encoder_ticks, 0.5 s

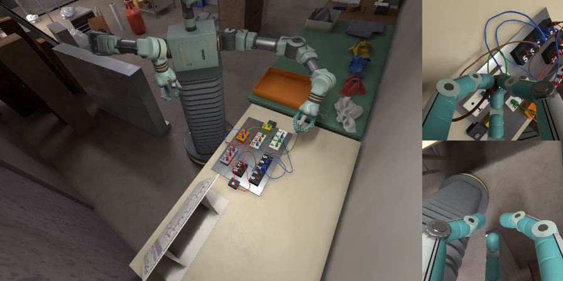R joints 127 30 -104 104 -92 106 -54, 436 -120 354, 0 0 -100, 0 -100 0, 23, tips 0 -19 146, 17 9 147, -17 10 147. L joints 91 65 -95 64 -85 76 -73, 589 491 169, 37 -36 -86, 62 -59 52, 9, tips 0 15 146, 11 0 143, -12 0 143. Torso joints 391. Base. Camera 1173 82 947, -60 -4 -80, 7 99 -10
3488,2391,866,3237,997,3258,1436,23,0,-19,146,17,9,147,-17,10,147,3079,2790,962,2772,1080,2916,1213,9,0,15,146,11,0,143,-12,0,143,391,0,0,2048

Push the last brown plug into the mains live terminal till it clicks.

3488,2391,866,3237,997,3258,1437,23,0,-19,146,17,9,147,-17,10,147,3186,2723,836,2798,907,3114,1084,0,0,14,146,-6,3,133,4,2,134,391,0,0,2048
